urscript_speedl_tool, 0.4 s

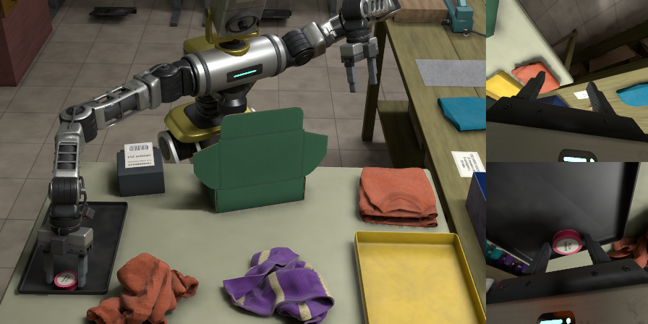R -398 1098 1107, -6 94 -34, 99 0 -17, 65. L 339 914 1686, 17 94 -30, 71 9 70, 80. Base. Camera 1916, 0 57 82, 100 0 0

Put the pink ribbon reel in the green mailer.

speedl(in_tool([0.000, 0.000, 0.000, 0.00, 0.00, 0.00]), a=5) # right
rq_move(118) # right
speedl(in_tool([0.000, 0.000, 0.000, 0.00, 0.00, 0.00]), a=5) # left
rq_move(70) # left
set_base([0.000, 0.000, 0.000])
